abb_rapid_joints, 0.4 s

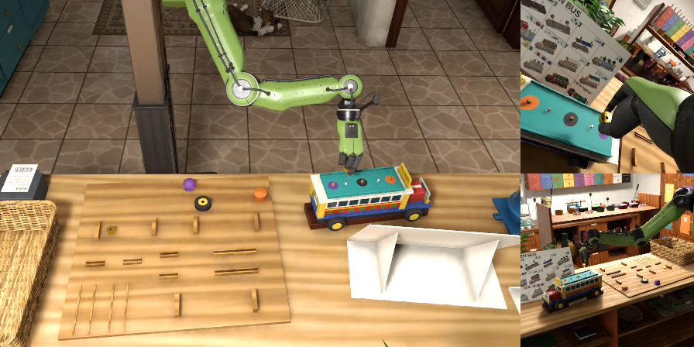R joints 21 40 79 -98 78, 476 -551 216, -1 -1 -100, -4 -100 2, 10, tips 15 30 124, 15 64 126, 6 45 62, -10 43 56. Torso joints 905. Base. Camera 107 -1492 1172, 9 69 -72, 100 -8 4
MoveAbsJ [21.5,40.4,79.1,-97.9,77.9], vmax, fine, tool0;
g_MoveTo 9.8;
Set_thumb [15.2,29.7,124.2];
Set_index [15.0,64.1,125.5];
Set_middle [6.1,44.9,62.3];
Set_ring [-10.0,42.8,55.6];
Set_torso [904.8];
Set_base [0.0,0.0,0.0];

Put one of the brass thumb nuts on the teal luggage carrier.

MoveAbsJ [25.7,37.6,67.8,-94.9,80.2], vmax, fine, tool0;
g_MoveTo 0.0;
Set_thumb [16.4,41.4,121.2];
Set_index [16.6,52.5,122.4];
Set_ring [-9.9,42.9,55.5];
Set_base [0.2,0.0,0.0];
